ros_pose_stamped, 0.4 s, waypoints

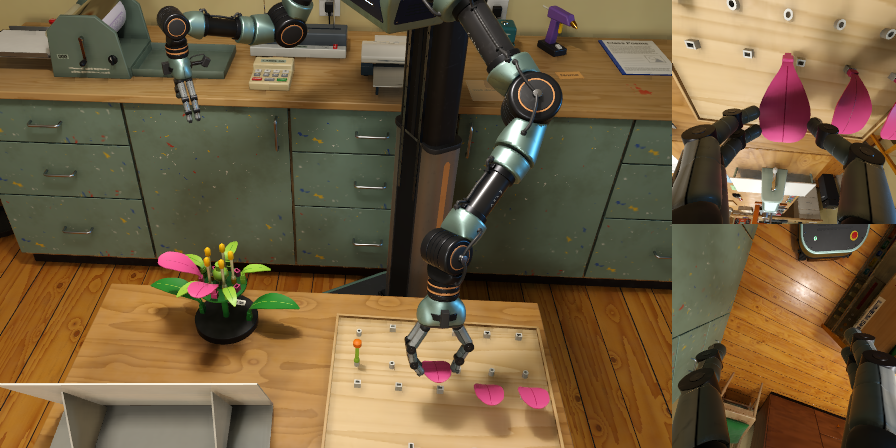R 480 -329 244, 0 0 -100, 0 100 0, 126, tips 0 -75 146, 12 74 147, -12 74 147. L 293 679 131, 16 28 -95, -90 43 -2, 51, tips 0 34 146, 12 -34 147, -12 -33 147. Base. Camera 822 1311 1111, -35 -70 -62, -90 44 0
right_pose: {position: {x: 0.4799, y: -0.3290, z: 0.2439}, orientation: {x: 0.000, y: -1.000, z: 0.000, w: 0.001}}
right_gripper: {position: 0.1261}
right_thumb: {thumb_x: 0.0000, thumb_y: -0.0749, thumb_z: 0.1456}
right_index: {index_x: 0.0115, index_y: 0.0736, index_z: 0.1467}
right_middle: {middle_x: -0.0115, middle_y: 0.0736, middle_z: 0.1467}
left_pose: {position: {x: 0.2934, y: 0.6788, z: 0.1312}, orientation: {x: -0.526, y: 0.835, z: 0.078, w: 0.142}}
left_gripper: {position: 0.0508}
left_thumb: {thumb_x: 0.0000, thumb_y: 0.0345, thumb_z: 0.1457}
left_index: {index_x: 0.0115, index_y: -0.0340, index_z: 0.1465}
left_middle: {middle_x: -0.0115, middle_y: -0.0328, middle_z: 0.1466}
base: {forward: 0.0000, left: 0.0000, turn_left: 0.000}

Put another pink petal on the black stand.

right_pose: {position: {x: 0.4807, y: -0.3293, z: 0.2435}, orientation: {x: 0.000, y: -1.000, z: 0.000, w: 0.001}}
left_pose: {position: {x: 0.3364, y: 0.5755, z: 0.1706}, orientation: {x: -0.731, y: 0.679, z: 0.051, w: 0.049}}
left_gripper: {position: 0.0358}
left_thumb: {thumb_x: 0.0000, thumb_y: 0.0281, thumb_z: 0.1447}
left_index: {index_x: 0.0115, index_y: -0.0282, index_z: 0.1458}
left_middle: {middle_x: -0.0115, middle_y: -0.0291, middle_z: 0.1461}
base: {forward: 0.0000, left: 0.0001, turn_left: 0.000}
